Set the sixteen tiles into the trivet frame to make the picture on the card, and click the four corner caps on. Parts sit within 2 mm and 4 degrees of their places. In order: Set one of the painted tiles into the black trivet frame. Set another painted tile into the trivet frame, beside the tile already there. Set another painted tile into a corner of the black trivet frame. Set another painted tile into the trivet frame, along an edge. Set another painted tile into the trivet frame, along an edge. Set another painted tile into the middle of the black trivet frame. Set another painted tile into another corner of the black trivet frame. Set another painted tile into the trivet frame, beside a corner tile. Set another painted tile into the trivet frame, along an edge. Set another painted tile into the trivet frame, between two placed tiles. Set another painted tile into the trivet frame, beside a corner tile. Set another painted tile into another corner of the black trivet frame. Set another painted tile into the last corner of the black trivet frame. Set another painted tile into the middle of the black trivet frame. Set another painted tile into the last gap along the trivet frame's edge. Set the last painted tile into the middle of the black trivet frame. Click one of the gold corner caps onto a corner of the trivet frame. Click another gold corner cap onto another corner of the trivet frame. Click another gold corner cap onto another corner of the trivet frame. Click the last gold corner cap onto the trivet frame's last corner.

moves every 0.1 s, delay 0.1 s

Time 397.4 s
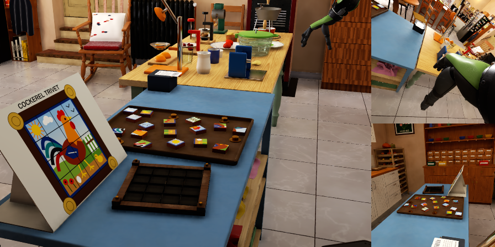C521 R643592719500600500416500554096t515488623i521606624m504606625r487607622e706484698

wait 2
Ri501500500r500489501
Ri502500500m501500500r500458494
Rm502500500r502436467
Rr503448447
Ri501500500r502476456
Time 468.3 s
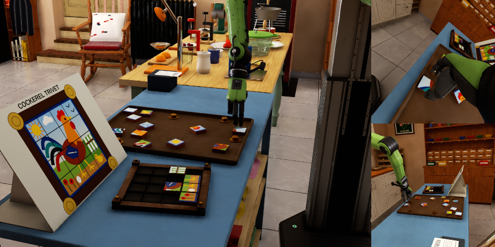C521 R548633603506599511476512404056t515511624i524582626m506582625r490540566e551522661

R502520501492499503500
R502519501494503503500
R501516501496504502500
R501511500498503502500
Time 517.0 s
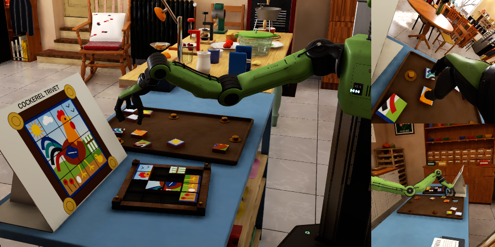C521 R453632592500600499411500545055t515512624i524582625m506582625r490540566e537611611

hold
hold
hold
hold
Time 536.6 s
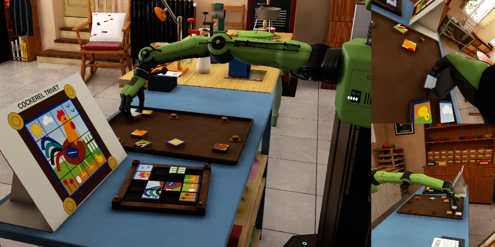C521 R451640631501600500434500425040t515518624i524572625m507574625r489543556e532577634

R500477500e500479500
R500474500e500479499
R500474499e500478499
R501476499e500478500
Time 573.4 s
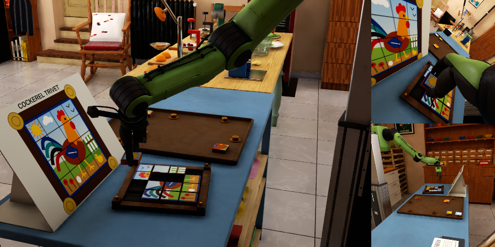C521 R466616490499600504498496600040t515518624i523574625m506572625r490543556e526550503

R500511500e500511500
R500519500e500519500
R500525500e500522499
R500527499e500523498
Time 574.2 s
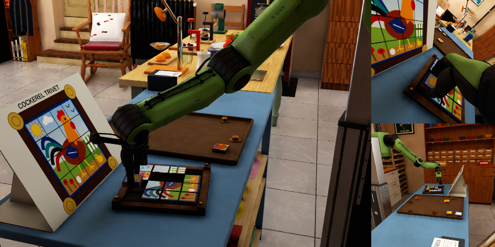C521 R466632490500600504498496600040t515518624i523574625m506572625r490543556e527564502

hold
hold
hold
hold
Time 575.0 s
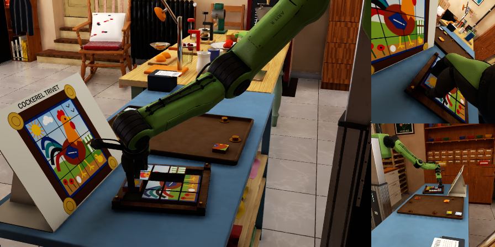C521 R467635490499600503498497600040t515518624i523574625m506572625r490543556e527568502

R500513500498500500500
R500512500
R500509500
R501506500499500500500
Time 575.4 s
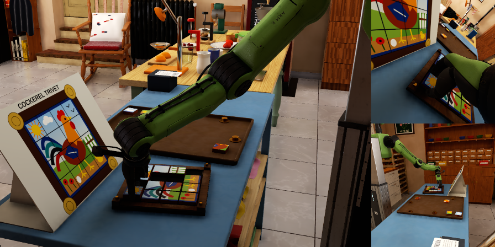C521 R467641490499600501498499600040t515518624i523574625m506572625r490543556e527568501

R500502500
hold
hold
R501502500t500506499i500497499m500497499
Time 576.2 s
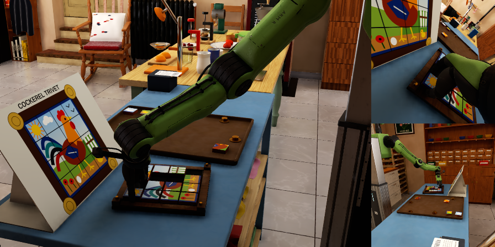C521 R466642490498600500498500600042t514518624i524576625m506574625r490543556e527567500

R501497500501499500500t501492500i500506500m500507500r500499502
R501482500503499500500t501492501r500498506
R499468502504500501500t501496500i500502500r500498508
R492465506504501500500t500500501r500498506
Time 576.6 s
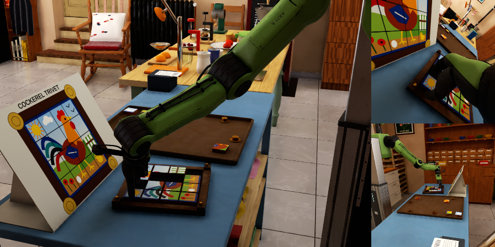C521 R467639490498600501497498600055t515511624i524582625m506580625r490542558e527568501

R484468511503501499500t500501500r500499504
R476464516503502498500t500501500r500500503
R471457521503503497500
R470453524502503497500
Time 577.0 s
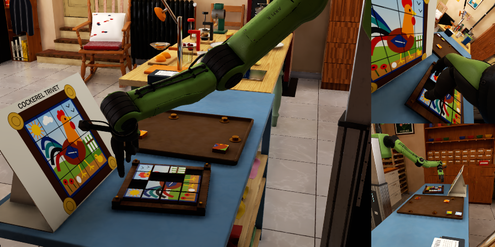C521 R459622495500600507500493600055t515511624i524582625m506582625r490540565e522563504

R472453525501502498500
R474453527501502498500
R474453528499502499500
R474453528498501500500
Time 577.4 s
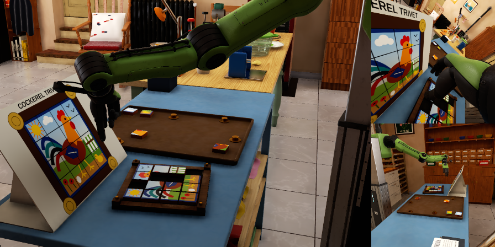C521 R447602506504600508503491600055t515511624i524582625m506582625r490541566e513551506

R474454528497500501500
R474454529496498502500
R476455529496498503500
R480462526496498503500
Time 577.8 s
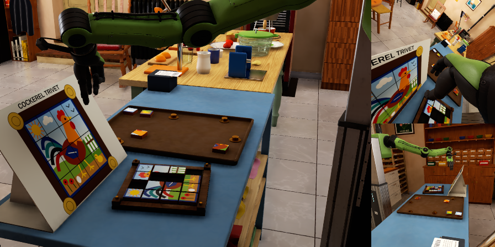C521 R436583518503600503502497600055t515511624i524582625m506582625r490541566e506538511

R485471521497498502500
R492484512
R497494503500499501500
hold
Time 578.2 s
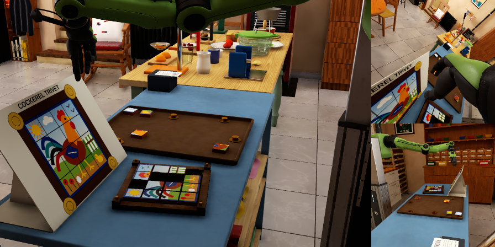C521 R430572526500600499500501600055t515511624i524582625m506582625r490541566e503530515

hold
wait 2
R500500501
hold
hold
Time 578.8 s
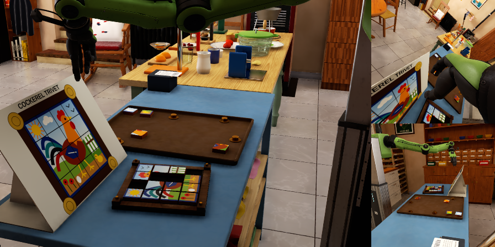C521 R430572526500600500500500600055t515511624i524582625m506582625r490541566e504530515

R501499500
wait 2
B497500502
B489500509
B478500520
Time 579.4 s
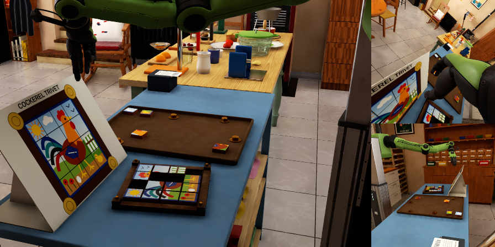C521 R430572525500600500500500600055t515511624i524582625m506582625r490541566e504530516

R502499501 B466499530
B456498539
B447498547
R501499500 B440497552
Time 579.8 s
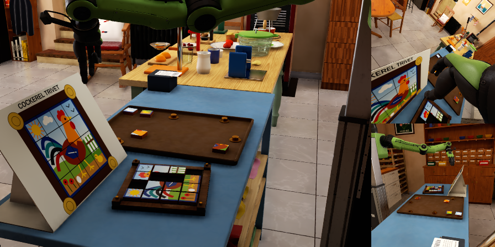C521 R437572519500600500489500599055t515511624i524582625m506582625r490541566e509530517

B435497557
B433496559
B433496559
B435497556
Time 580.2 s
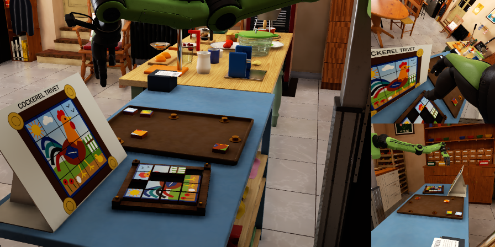C521 R449572511500600500473500596055t515511624i524582625m506582625r490541566e520530521

B440497551
B447497547
B455498540
B465499529
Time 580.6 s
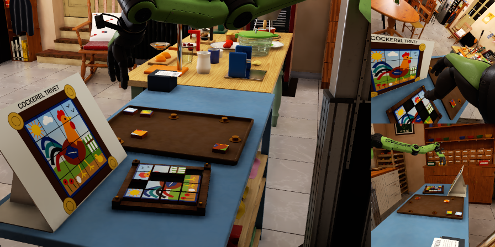C521 R460572506500600500458500591055t515511624i524582625m506582625r490541566e530530526

R499500499 B476499520
B488499511
R499501499 B497500499
B500500486
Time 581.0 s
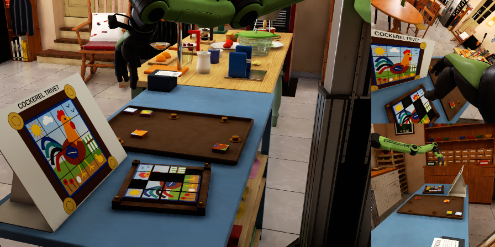C521 R464572506500600500454500589055t515511624i524582625m506582625r490541566e534530530

B499500474
R499499503 B497500461
R499499505 B495500449
B494500439
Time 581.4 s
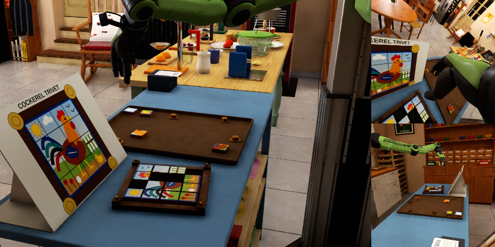C521 R459572519500600500460500592055t515511624i524582625m506582625r490541566e530530539

R500500501 B494500432
B494500426
R501499501 B494500422
R501499502500501500500 B494500421
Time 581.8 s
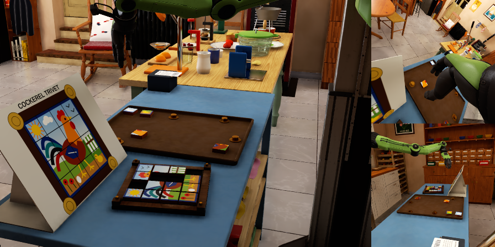C521 R451572566500600500482500598055t515511624i524582625m506582625r490541566e525530565

B493500422
B493500426
B494500431
B495500439
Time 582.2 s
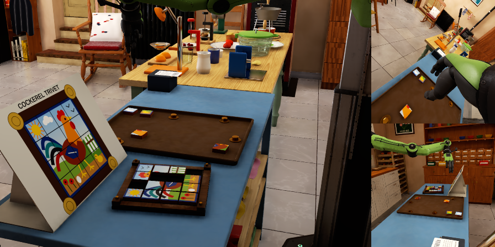C521 R454572614500600500505500600055t515511624i524582625m506582625r490541566e526530597

R500500498 B495500449
R500500497 B496500461
R500500497500499500500 B498500473
B499500486
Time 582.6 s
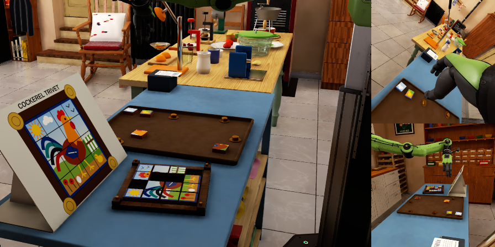C521 R461572643500600500519500598055t515511624i524582625m506582625r490541566e530530618

R500500497
hold
hold
hold
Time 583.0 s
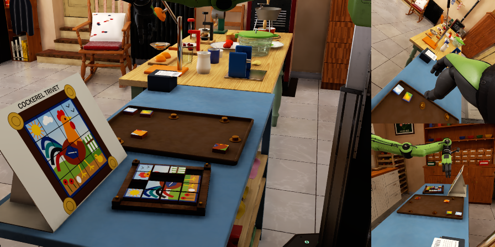C521 R462572645500600500519500598055t515511624i524582625m506582625r490541566e531530621

hold
R500500500
R500503499
R500507499e500507500
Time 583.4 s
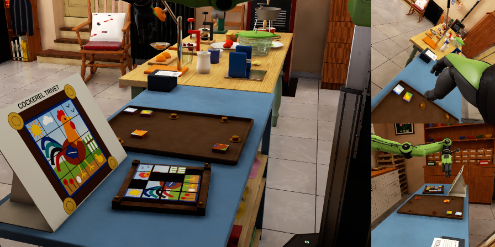C521 R462572645500600500519500598055t515511624i524582625m506582625r490541566e531530621

R501512500e500514500
R500516500e500518501
R500520500e500520500
R500525500e500522499
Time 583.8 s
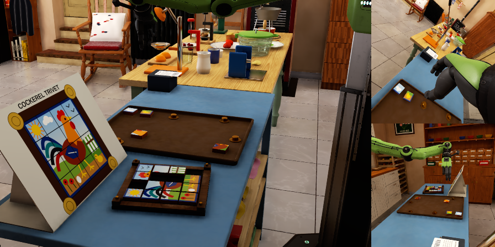C521 R461578645500600500519500598055t515511624i524582625m506582625r490541566e531535621

R501526500e500523499
R501524501e500522500
R500521500e500521500
R500521500e500521500
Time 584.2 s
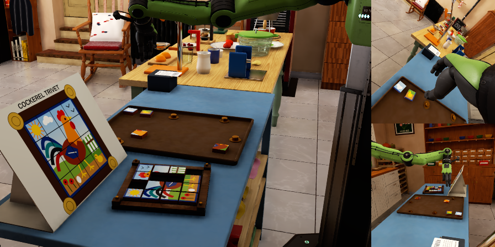C521 R462589646500600500519500598055t515511624i524582625m506582625r490541566e531544621

R500521500e500521500
R501520500e500521500
R501520500e500521500
R500521500e500521500
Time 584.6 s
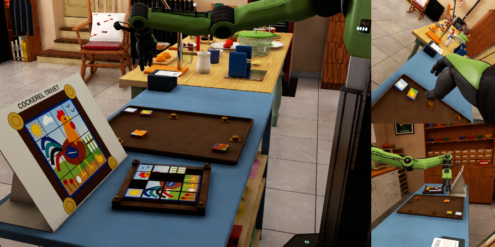C521 R462598646500600500519500598055t515511624i524582625m506582625r490541566e531553621

R500521500e500521500
R500521498e500522499
R501520498e500522500
R501521499e500522500
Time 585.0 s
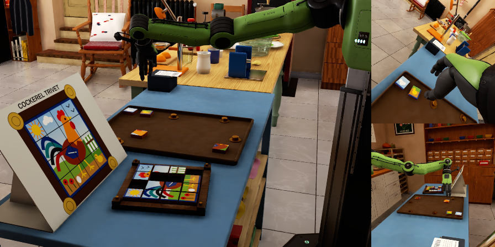C521 R462607645500600500519500598055t515511624i524582625m506582625r490541566e531562621

R500521501e500521500
R500521501e500521500
R500522500e500522500
R501523499e500523500
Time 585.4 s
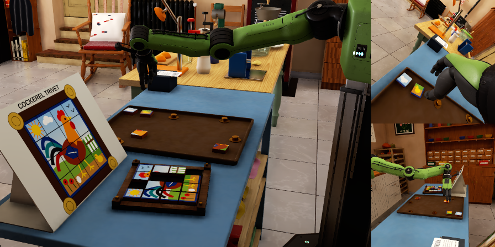C521 R462616645500600500519500598055t515511624i524582625m506582625r490541566e531572621

R501522499e500522500
R500520500e500521500
R500520500e500521500
R500520500e500521500
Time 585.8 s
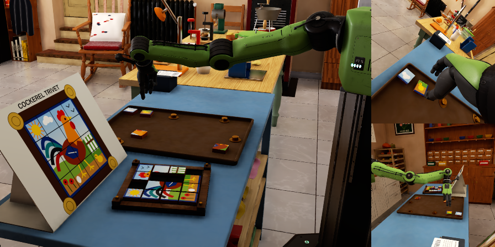C521 R462626645500600500519500598055t515511624i524582625m506582625r490541566e531581621

R501518500e500521501
R501514500e500519501
R500509500e500513501
R500504500
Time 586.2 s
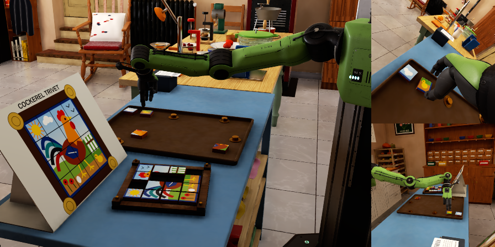C521 R462633645500600500519500598055t515511624i524582625m506582625r490541566e531590621

hold
hold
hold
R501509501
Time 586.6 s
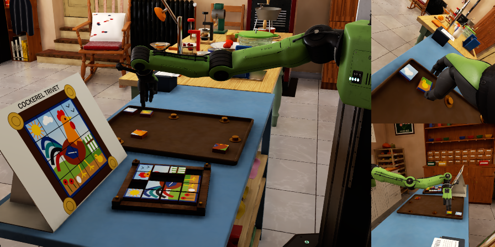C521 R462633645500600500519500598055t515511624i524582625m506582625r490541566e531591621

R501517502
R500521501
R500520500500500500500
R501516500
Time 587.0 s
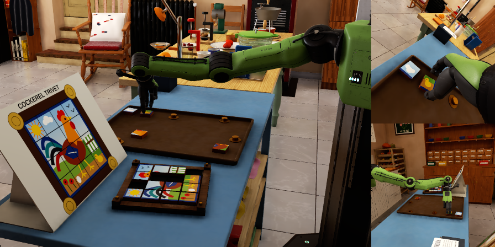C521 R462640646500600500519500598055t515511624i524582625m506582625r490541566e531592620

R501511500
R500505500
R500502500
hold
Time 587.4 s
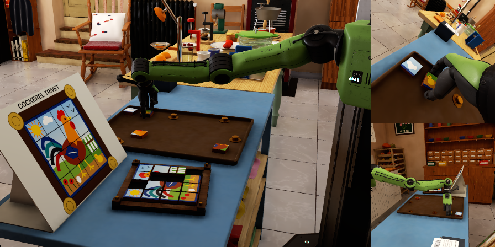C521 R462644646500600500519500598055t515511624i524582625m506582625r490541566e532593619

hold
Rt500505500i500495500m500495500
hold
Rt500505500i500495500m500495500
Rt500504500i500495500m500495500
Rt500504500i500495500m500495500
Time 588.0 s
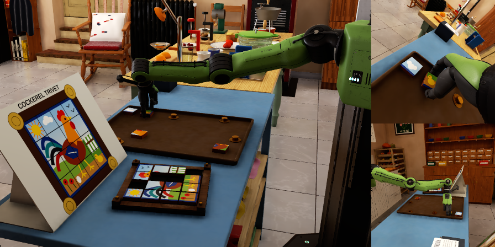C521 R462644646500600500519500598047t515515624i524578625m506577625r490541566e532593619

Rt500504500i500495500m500495500
Rt500501500i500499500m500499500
Rt500505499i500498499m500499499r500500499
Rt500510498i500496499m500497499r500500497
Rt501512498i499495499m500495499
Rr500500497
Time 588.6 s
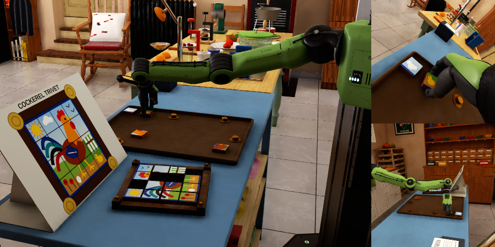C521 R462644646500600500519500598041t515518624i524574625m506574625r490541565e532593619

Rt501511498i499493499m500493498r500500497
hold
Rr500500497
R500488500
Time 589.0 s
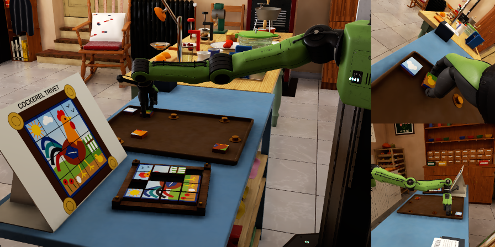C521 R462644646500600500519500598040t515518624i523573625m507573625r490541561e532593619

R500468500t501512498i500494499m499495499r500501497
R499462493500496500500
R496476480499490499500
R492491466498483498500r500501498
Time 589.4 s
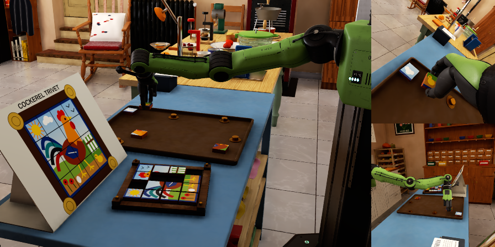C521 R461636646500600500519500598040t515518624i524573625m506573625r490541558e531591621

R489495454498478498500
R489496447498474499500
R491497445498472499500
R492498445499472500500
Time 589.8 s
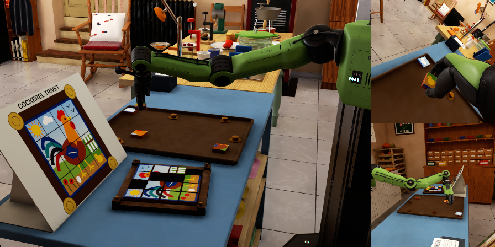C521 R457631627503600498487502599040t515518624i524573625m506573625r490542556e532596616

R493500445499472501500
R494502445500471501500
R496503445500471502500
R498504450500474503500
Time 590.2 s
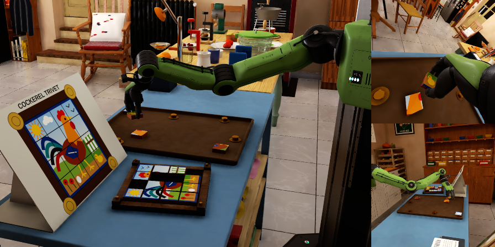C521 R454631604503600499447503585040t515518624i524573625m506573625r490542556e533602610

R499504457500479503500
R500503471500486502500
R500502486500493500500
hold
